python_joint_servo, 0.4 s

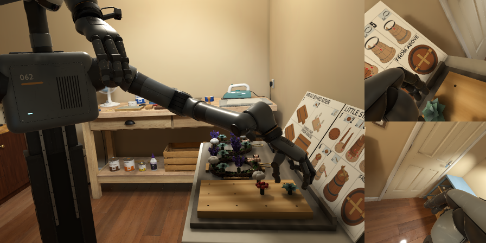R joints 103 42 -62 94 -106 96 -108, 502 65 429, 0 0 -100, 100 0 0, 96, tips 17 -13 122, 29 106 123, 6 107 125, -18 107 121. L joints 22 56 -20 76 39 -55 35, 636 532 81, -1 1 -100, -92 -39 0, 59, tips 17 -9 123, 27 -85 125, 6 -85 125, -13 -40 67. Torso joints 710. Base. Camera 1076 -143 449, -81 54 -21, 57 82 -7
right.servo_j([1.803, 0.731, -1.077, 1.641, -1.843, 1.668, -1.884])
right.gripper.move(0.096)
right.move_thumb(0.017, -0.013, 0.122)
right.move_index(0.029, 0.106, 0.123)
right.move_middle(0.006, 0.107, 0.125)
right.move_ring(-0.018, 0.107, 0.121)
left.servo_j([0.376, 0.984, -0.344, 1.322, 0.689, -0.958, 0.604])
left.gripper.move(0.059)
left.move_thumb(0.017, -0.009, 0.123)
left.move_index(0.027, -0.085, 0.125)
left.move_middle(0.006, -0.085, 0.125)
left.move_ring(-0.013, -0.040, 0.067)
torso.move(0.710)
base.move(0.000, 0.000, 0.000)

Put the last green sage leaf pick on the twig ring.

left.servo_j([0.374, 0.947, -0.365, 1.270, 0.660, -0.905, 0.604])
left.move_middle(0.006, -0.084, 0.124)
